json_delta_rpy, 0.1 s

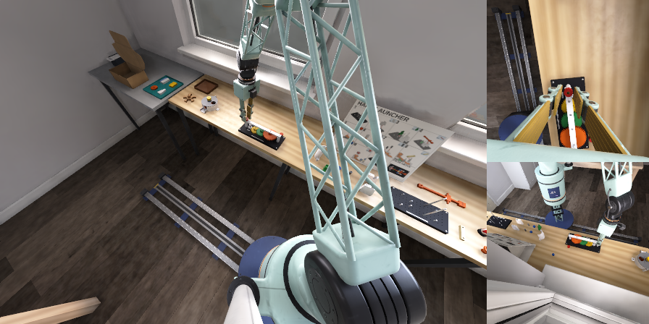R 840 234 97, 0 0 -100, 71 -70 0, 32. Base. Camera 49 214 804, 54 3 -84, 5 -100 0

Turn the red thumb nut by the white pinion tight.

{"arm": {"position": {"x": 0.0, "y": -0.4, "z": -0.1}, "rotation": {"roll": -0.1, "pitch": 0.0, "yaw": 8.8}}}
